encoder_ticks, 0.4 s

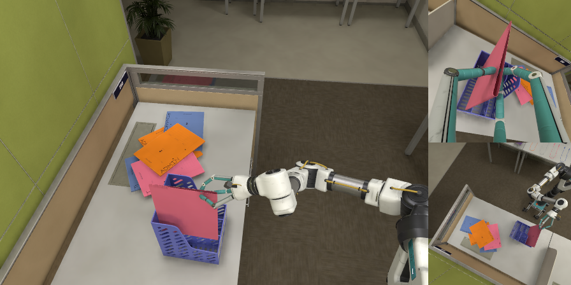R joints 73 20 -52 110 23 -102 144, 738 -59 490, 85 0 -53, 2 -100 3, 2, tips 0 -14 196, 4 2 199, -3 3 198. Torso joints 362. Base. Camera 470 523 1452, 23 -63 -74, -95 -30 -4
2881,2271,1457,3304,2312,887,3688,2,0,-14,196,4,2,199,-3,3,198,362,0,0,2048

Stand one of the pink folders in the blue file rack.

2774,2300,1418,3322,2236,958,3711,37,0,7,188,-30,-17,179,29,-17,178,362,0,0,2048
